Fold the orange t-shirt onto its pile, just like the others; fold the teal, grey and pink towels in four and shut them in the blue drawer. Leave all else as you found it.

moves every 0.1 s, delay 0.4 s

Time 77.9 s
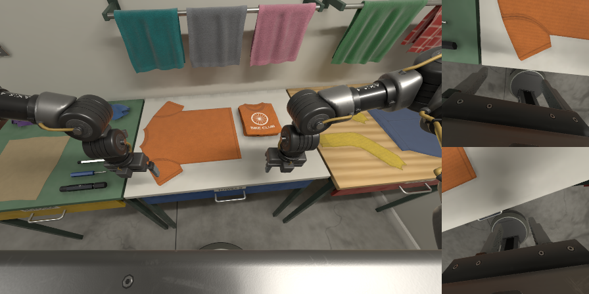C554 R551643326500600510600500499054e605549324 L428643322500599510600500499110e374545311 E500554

B559500500
B561500500
B558500500
B550500500
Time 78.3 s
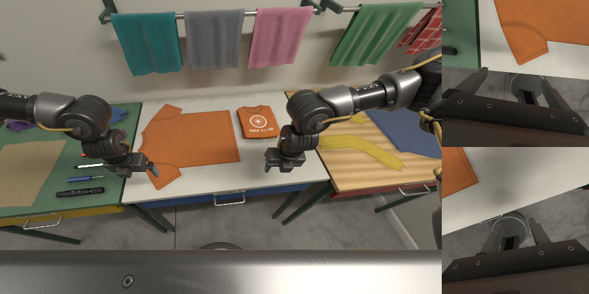C554 R551642327500599510600500500054e605549329 L428642323500599511600500500110e375546316 E500554

B538500500
B522500500
hold
hold
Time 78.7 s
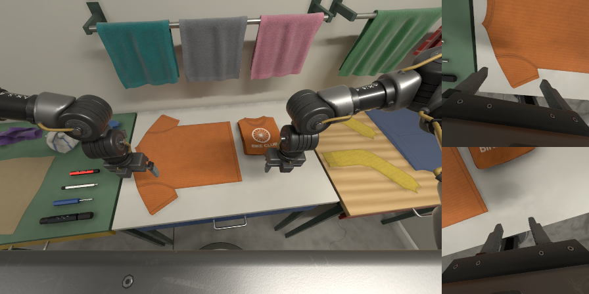C554 R550643326500600509600500500054e605549323 L428643321500600510600500500110e374545309 E500554

hold
hold
hold
hold
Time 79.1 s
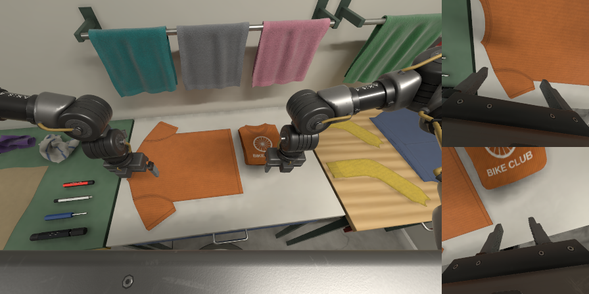C555 R550643325500600509600500500054e605549322 L428643321500600509600500500110e374545309 E500554

hold
hold
hold
hold
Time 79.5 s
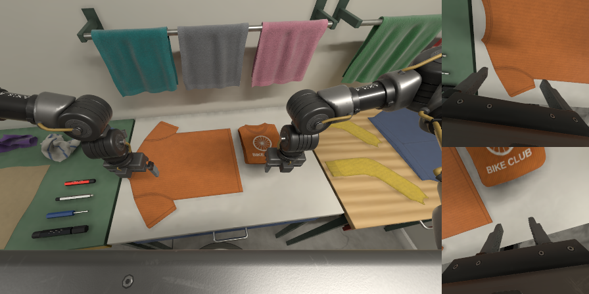C554 R551643326500600510600500500054e605549325 L428643322500599510600500500110e375545311 E500554

R500500501
R492504500499499500500 L502504494499499500489
R474511497498498500500 L506511480498498500500
R459517494498497500500 L510517467498497500477
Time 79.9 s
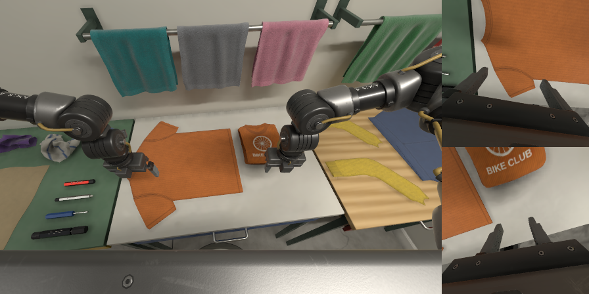C554 R550643326500600510600500500054e605549324 L428643322500599510600500500110e374545311 E500554

R454519494498496500500 L510519464498497500500
R456520495497496500500 L510520466497496500466
R460520496497496500500 L510520469496496500500
R466520496497496500500 L510521473497496500460
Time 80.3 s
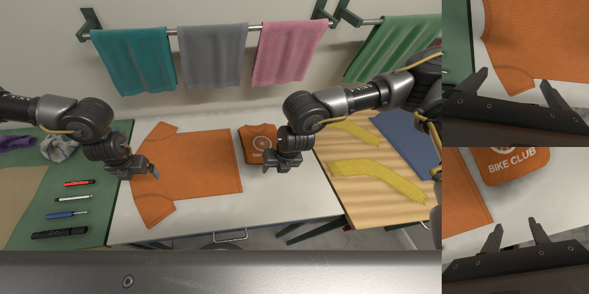C554 R548644326500600509600500501054e601551326 L428644320500600509600500501110e375547311 E500554

R471520496498496500500 L508520476497496500469e512521507
R476521496498496500500 L506520480497496499472e509519503
R481520497498496500500 L504520485497496499500
R486520498497497500500 L503521489498497500500
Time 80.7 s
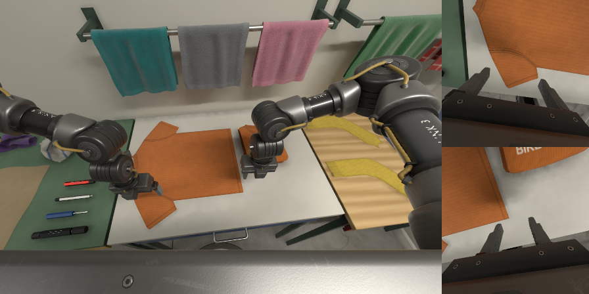C554 R530652324500600505600500506054e584558331 L433652305500600505600500506095e382555316 E500554

R490520499e489511499 L503521492
R493522499e490513498 L503521494
R494521499 L502521496
R495521499 L501521497
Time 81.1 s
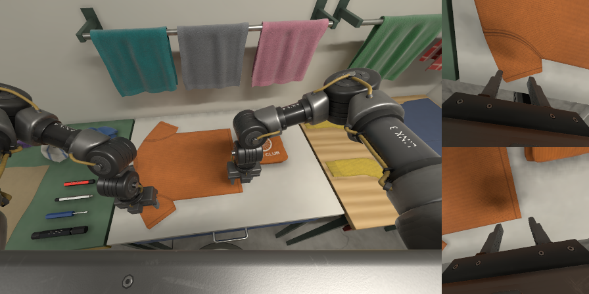C554 R519661322500600501599500512054e573565332 L436660297500600501599500512052e385564318 E500554

R496521500 L501521497
R498518499 L500517498
R500510500 L500510500
hold
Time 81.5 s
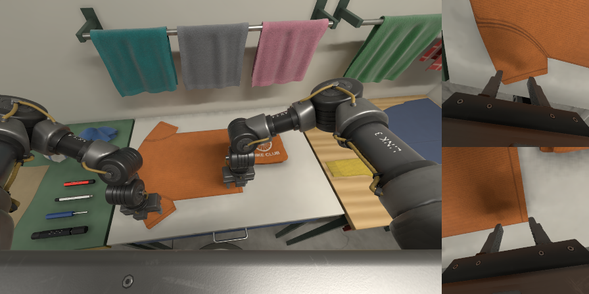C554 R516668322500600499599500513054e568571331 L437668295500600500599500513052e386572317 E500554

hold
hold
R499501500 L500502499
R499503500 L500504500
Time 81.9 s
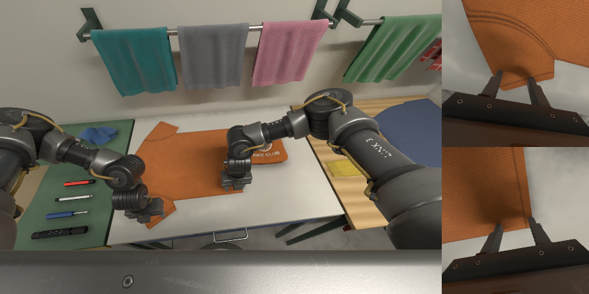C554 R515676322500600499599500513054e567576329 L437676294500600500599500513052e386578315 E500554

R499505500 L500505500
R499505500 L500504500
R499504499500500500497 L500503500
R500502499500500500509
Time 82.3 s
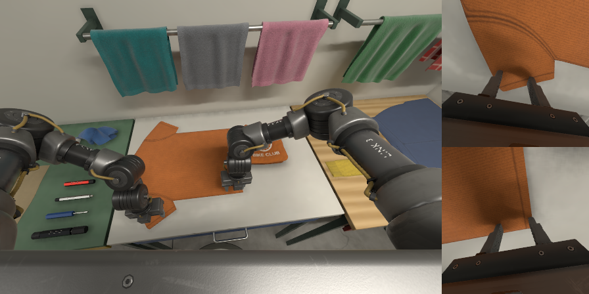C554 R515676322500600500599500513054e567576330 L437676294500600501599500513052e386578315 E500554

L500502500
R500502500500500500490
hold
hold
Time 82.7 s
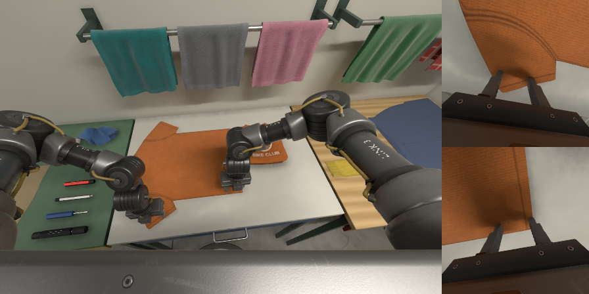C554 R514677322500600500599500513054e566577329 L437677294500600501599500513052e385579314 E500554

R500502500500500501508
hold
hold
R501502500 L500502500499500500500
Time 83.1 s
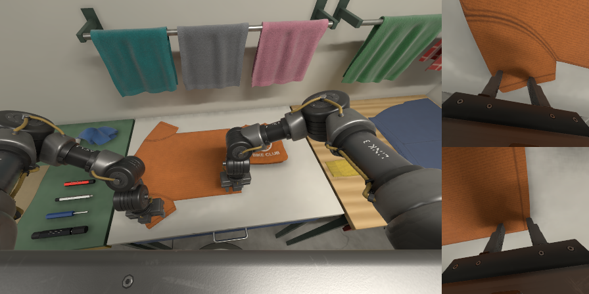C554 R514677322500600500599500513044e566577329 L437677294500600501599500513052e385579314 E500554

hold
hold
hold
R500502500500500500494 L500502500500500500495
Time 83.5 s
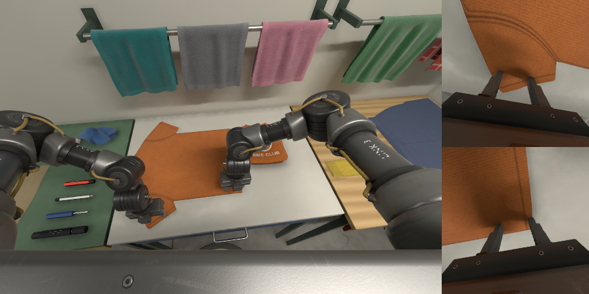C554 R514677322500600500599500513053e566577329 L437677294500600501599500513052e386579314 E500554

R500502500500500500490 L500502500500500500490
R499502500500500500490
R498502500499500500492 L500502500500500500490
hold
R498502499500500500494 L500502500500500500493
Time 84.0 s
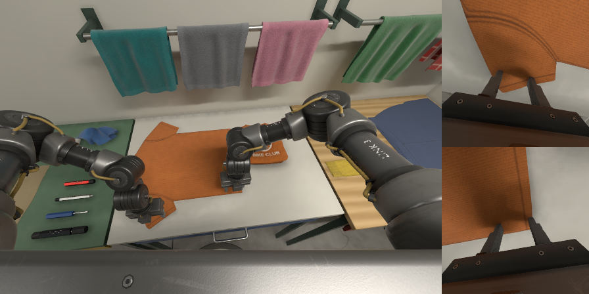C554 R514677322500600500599500513053e566577329 L437677294500600500599500513052e385579314 E500554

hold
R498502499500500500494 L500502500500500500494
hold
R498502500500500501494 L500502500500500500494
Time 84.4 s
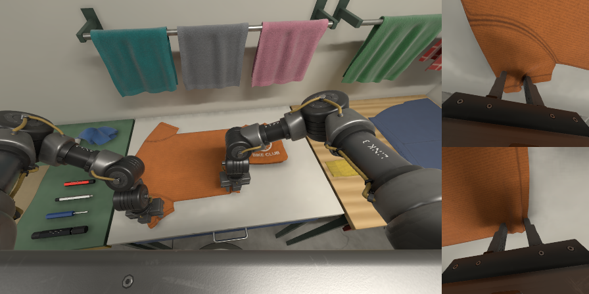C554 R514677322500600500599500513036e565577329 L437677294500600500599500513037e385579314 E500554

R498502500
R498502500500500500494 L500502500500500500494
R498502500
R498502500499500500495 L500502500500500500495
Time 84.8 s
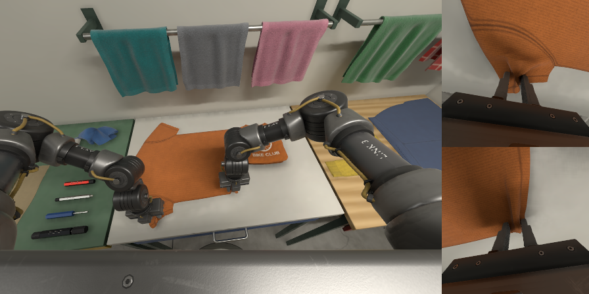C554 R513677322500600500599500513024e565577329 L437677294500600500599500513024e385579314 E500554

R498502500
R499502499500500500495 L500502500499500501495
R498502499
hold
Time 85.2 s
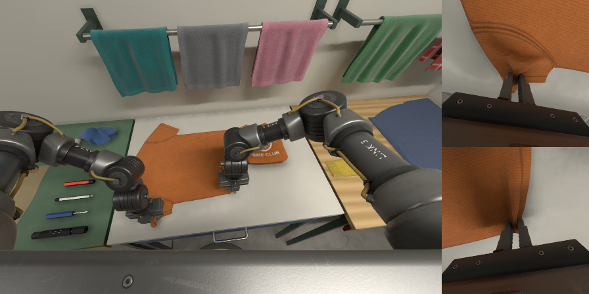C554 R512677322500600500599500514013e564577329 L437677294500600500599500513013e385579314 E500554

L499502500
hold
hold
hold
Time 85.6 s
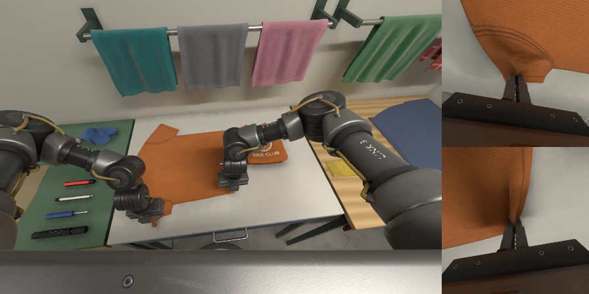C554 R512677322500600500599500514004e563578329 L437677294500600500599500513004e386579315 E500554

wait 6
R500499501 L499495503
R500495502 L499488505
R501492504 L498483508
R501491505 L498481509500500500500
R501491505 L499480511
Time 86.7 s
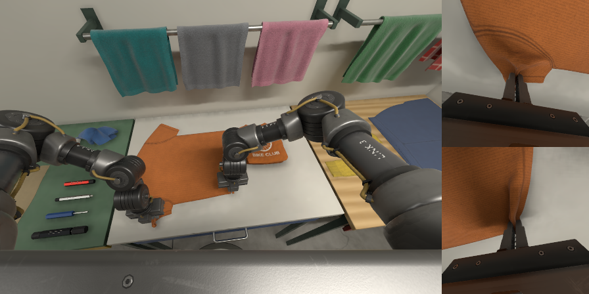C554 R511677322500600500599500514004e563578329 L437677294500600500599500513004e386579315 E500554

R500490506 L499480512
R500490507 L498480514
R499489509 L498480516e496477503
R499488510 L497479519e496475502
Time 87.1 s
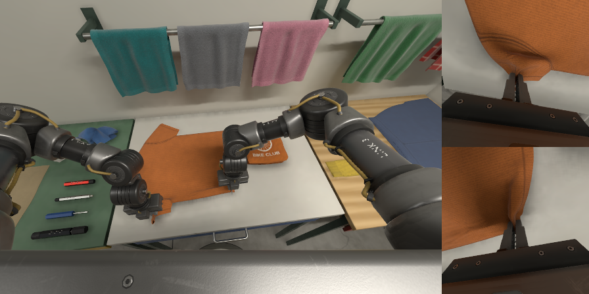C554 R512675322500600500599500514004e564576329 L437673296500600500599500513004e385574315 E500554

R498488512 L497479521e496476501
R498489512 L497480523e496478500
R498491512 L497483523e495482499
R499492512 L497486523e497484499
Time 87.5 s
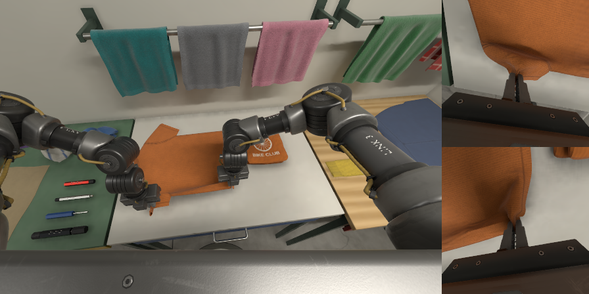C554 R511671325500600500599500514004e564573330 L436664302500600500599500513004e384566317 E500554

R499494512 L497488522
R499495512 L497490522
R498496512 L497491522
R498497513 L496493523
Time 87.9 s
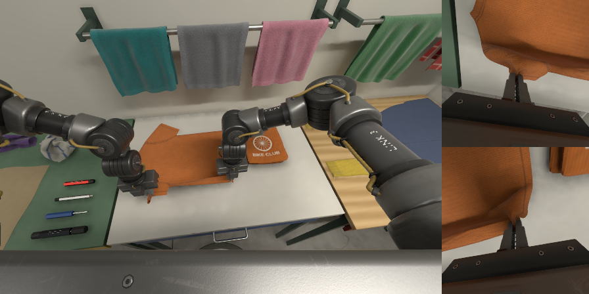C554 R511666330500600500599500514004e564568331 L435655311500600500599500513004e382556317 E500554

R499498512 L496495522
R500498508 L498498515
hold
hold
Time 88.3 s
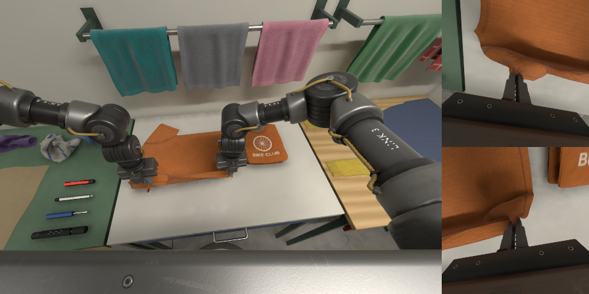C554 R510664335500600500599500514004e563567332 L434652319500600500599500513004e381552316 E500554

hold
hold
R500501500 L499500500
hold
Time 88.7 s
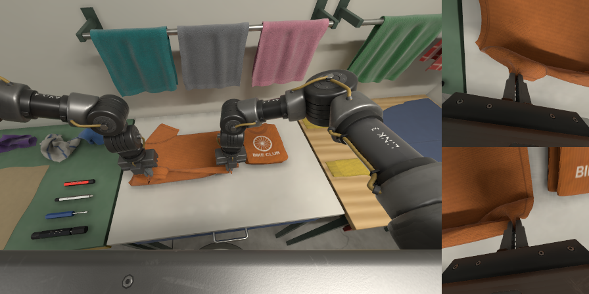C554 R510663338500600500599500514004e563566332 L433650325500600500599500513004e381551316 E500554

hold
hold
hold
hold
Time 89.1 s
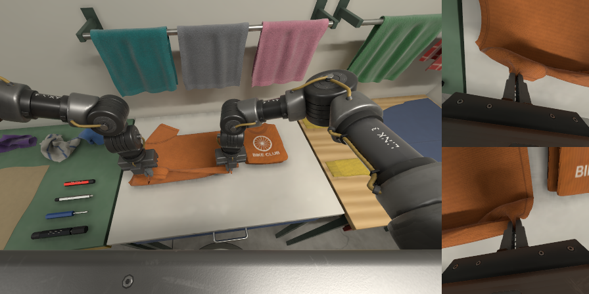C554 R510663338500600500599500514004e563566332 L433650325500600500599500513004e381551316 E500554

R500500502495500500500 L499500509495500499500
R500500505491501499500 L498501517490500499500
R500501507489501498500 L497502523486500498500
R500502506489500498500 L497503522486500498500
R500502506489500498500 L497503520486500498500
R500501505489500498500 L497504517487500499500
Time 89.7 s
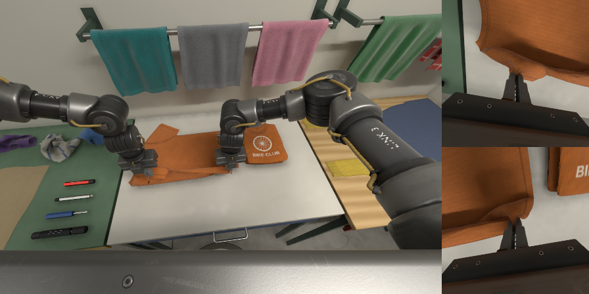C554 R510664338500600500599500514004e562566332 L433650326500600499599500513004e381551316 E500554

R501501505488500498500 L498505516487500499500
R501502505489500499500 L498505515487500499500
R501502506491500499500 L498506516490500499500
R500503506494500499500 L498507515493500499500
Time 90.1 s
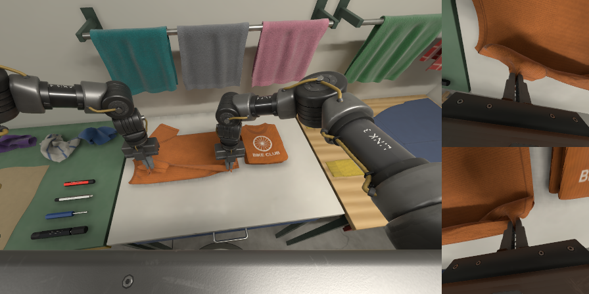C554 R510664341502598483599500513004e557567331 L431651335503598479599500513004e387551319 E500554

R501504505495500499500 L498510514494500499500
R501505504495500499500e473505492 L497512513494500500500
R502506504495500499500e470508490 L498514512494500500500
R501506506496499499500e470509488 L498516511494500500500
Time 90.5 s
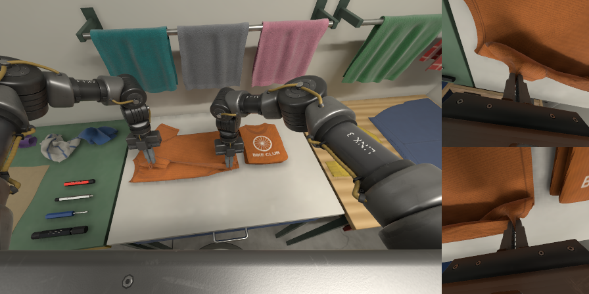C554 R510665343504595468599500513004e547569329 L431653341505592462599500513004e398555325 E500554

R501507506496500499500e475510488 L498517510494500500500
R501505505497500499500 L498516509495500500500
R502503502498500500500 L499510507
hold
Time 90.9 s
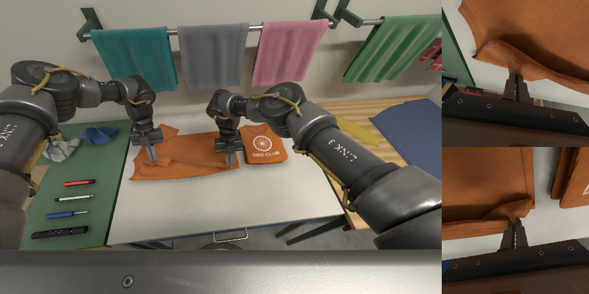C554 R510667345505592461599500513004e537571326 L430658347506589454599500513004e410560329 E500554

R501500499
L499500499500500500500
hold
L500500500
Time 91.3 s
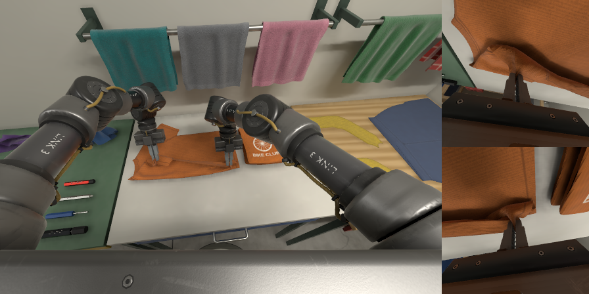C554 R510669347505590457599500513004e529574322 L430664350507585448599500513004e426570331 E500554

hold
hold
hold
hold
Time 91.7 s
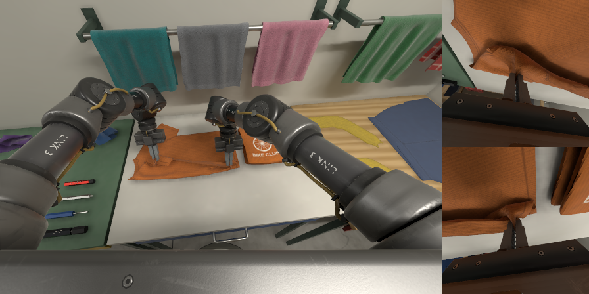C554 R510669347505590457599501513004e530574323 L429664350507585448599500513004e426570331 E500554

R501499494499500499500 L500496494
R502498489 L501492487
R503498486 L501490484
R503497485 L502492483
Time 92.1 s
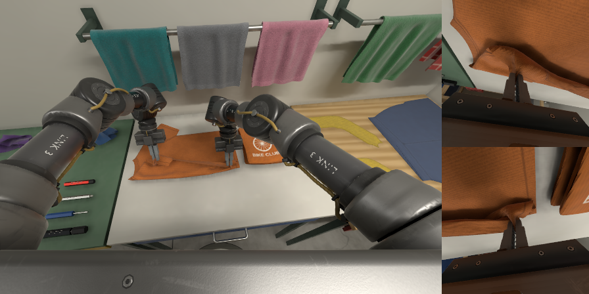C554 R510669347505590457599501513004e529574323 L430664350507585448599500513004e426570331 E500554

R502498485 L502494484
R502498487 L503496484
R502500487 L502499485
R503501488 L502502485
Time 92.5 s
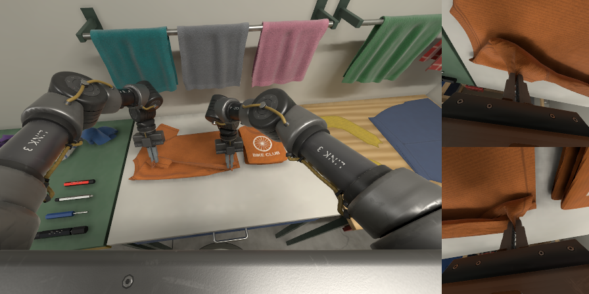C554 R511668343505590457599500513004e533573324 L430662346507585448599500513004e418566330 E500554

R503502487 L502505485
R502503488 L502507485
R502504488 L502510485
R501505489 L502511486
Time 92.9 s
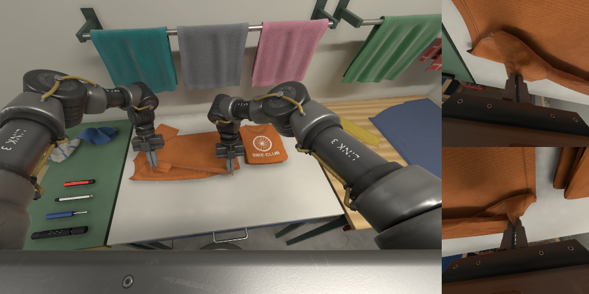C554 R511668338506590457599500513004e540571327 L431661340507585448599500513004e409564329 E500554

R501503493 L501509490
hold
hold
hold
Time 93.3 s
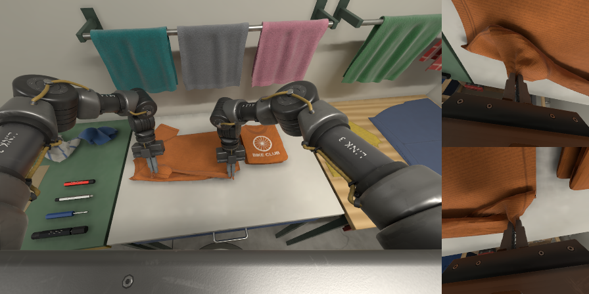C554 R512669333506590457599500513004e545571329 L432664334507585448599500513004e404565327 E500554

hold
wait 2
R501501495505499500500 L501498489505500501500
R501502490509499501500e527501504 L502496478511500502500
R501501487512500502500 L503495471515500502500
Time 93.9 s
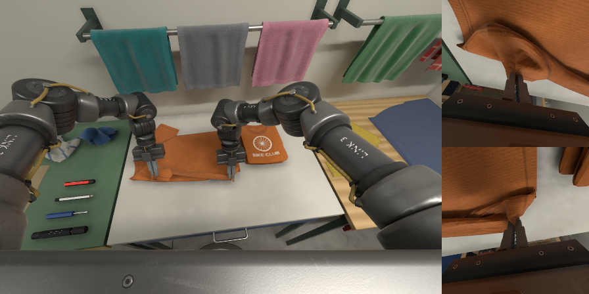C554 R512670332506590457599500513004e547572329 L432665332507585448599500513004e403567326 E500554

R500501487512500502500 L504496471515500502500e466492483
R500501490512500502500 L504498473514500502500
R500502492511500502500 L504499475514500502500
R500502494510500502500 L504502475512500501500
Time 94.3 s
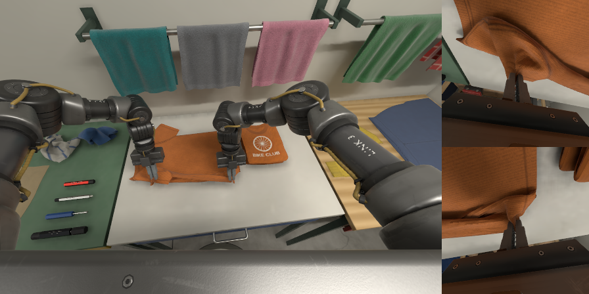C554 R512670330506592462599499514004e552571329 L432665328505589454599501513004e396566323 E500554

R500502494508500501500 L504504475510500501500
R499503494508500501500 L503507475509500501500
R499504494507500501500 L503508476509500501500
R500505495507500501500 L503511477509500501500
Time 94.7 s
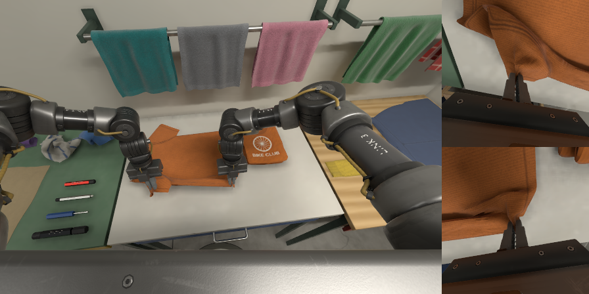C554 R512671326503598479599500514004e560572330 L434665317502597475599501513004e385564317 E500554

R500505496507500501500 L503512479509500501500
R500505496507500501500 L503512481509500501500
R500505496507500501500 L503511483508500501500
R500505495 L502512483505500501500e506514501
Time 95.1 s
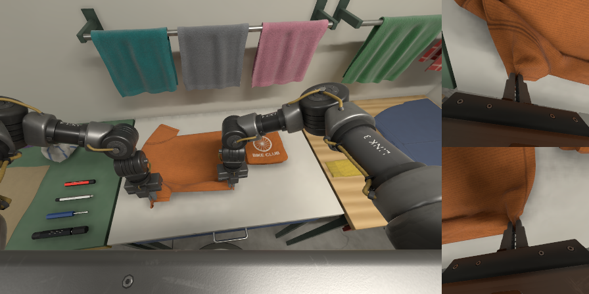C554 R512672324502599488599500514004e563573330 L435667308501599486599500513004e382568315 E500554

R500506494 L502512484
R500507494 L502512485
R500507494 L502511486
R500506495 L501510489
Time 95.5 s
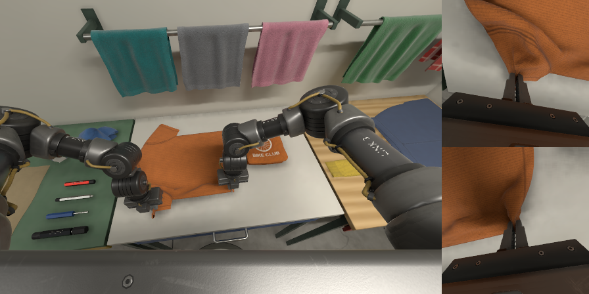C554 R512674322500600498599500513004e564574330 L436671301500600498599500513004e382574313 E500554

R501504496500500500510 L501507493500500500510
R501502498500500500507 L501504496500500500507
hold
R501501500
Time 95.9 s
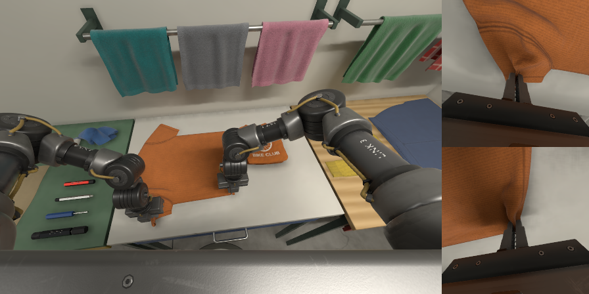C554 R511677320500600499599500514004e563577329 L437676294500600500599500513004e384579313 E500554

R501501500500500500508 L499501500500500500511
R501501500
R502501500500500500522 L500501500500500500522
R503501501
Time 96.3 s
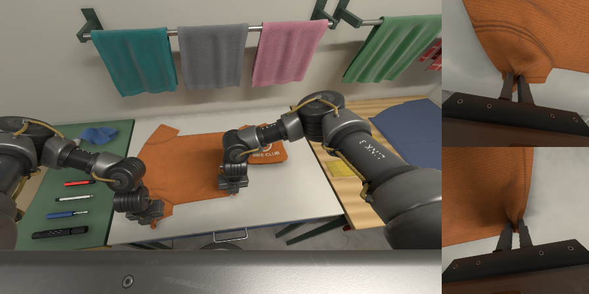C554 R512677319500600500599500514011e563577329 L437677293500600500599500513011e385581313 E500554

R504501501500500500516 L500501500500500500517
R505501501
R505501501500500500511 L500501500500500500511
R505501501
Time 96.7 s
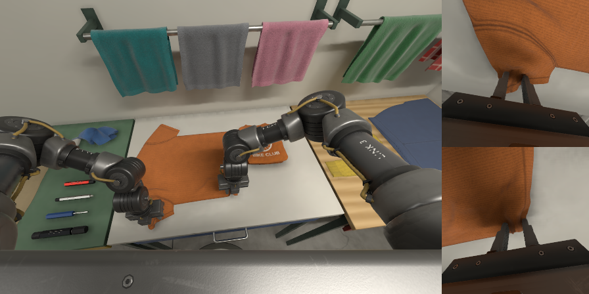C554 R512677319500600500599500513033e564577329 L437677293500600500599500513033e385581313 E500554

R504501501
R503501501
hold
hold
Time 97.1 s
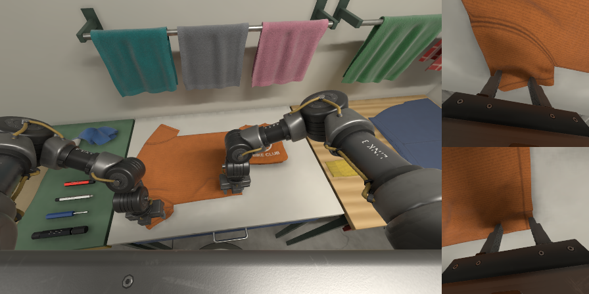C554 R514677320500600500599500513054e565577329 L437677293500600500599500513055e385581313 E500554

hold
R502492501500500500497 L499492499500500500497
R503484502500502500500 L498485498500499500500
R503485503500508500500 L498485498500492500497
R502493502500515500500 L499493498500484500500
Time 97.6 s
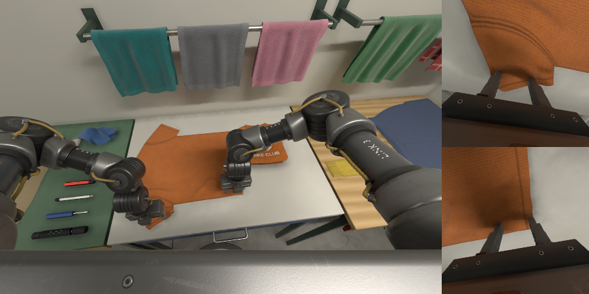C554 R514677320500600500599500513054e566577329 L437677293500600500599500513055e385581313 E500554

R502498501500520500500 L499498499499480500500
R501499501500521500500 L499499499499479500500
R501499501500521500500 L499499499500479500500
R502499501500520500500 L499499499500480500500e501498501
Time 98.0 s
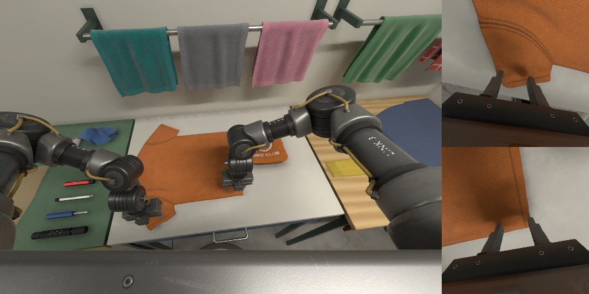C554 R515673320500600500600500509051e568574330 L437673292500600500599500516049e384579313 E500554

R503499501500521500497 L499499499500480500500
R502499501500521500500 L500499499500479500500
R501499501500521500500e502500500 L500499499500479500500
R501499500500520500500 L499499500500479500497
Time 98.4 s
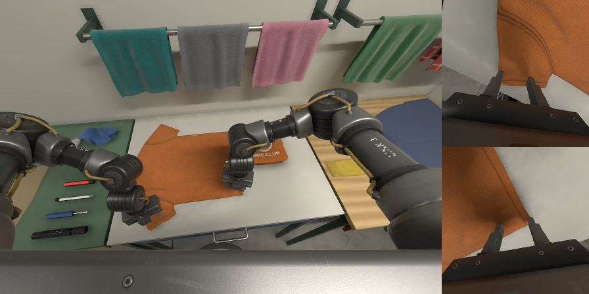C554 R516673321500600500598500482051e569576329 L436673291500600500590500543049e384578313 E500554

R501499500500520500500 L499499500500479500500
R502500500500520500500 L499499499500480500500
R502500501500521500497 L500500499500480500500
R502500501500521500500e501499500 L500500499500480500500
